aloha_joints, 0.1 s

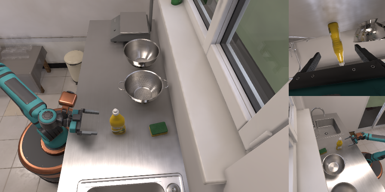R joints -3 -32 136 83 41 -94, 477 167 111, 68 68 -26, -71 71 0, 110. Camera 949 -32 957, -37 47 -80, 76 65 3
[-0.054, -0.565, 2.378, 1.454, 0.707, -1.644, 1.00]

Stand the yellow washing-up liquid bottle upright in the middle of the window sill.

[-0.061, -0.561, 2.376, 1.457, 0.701, -1.645, 1.00]
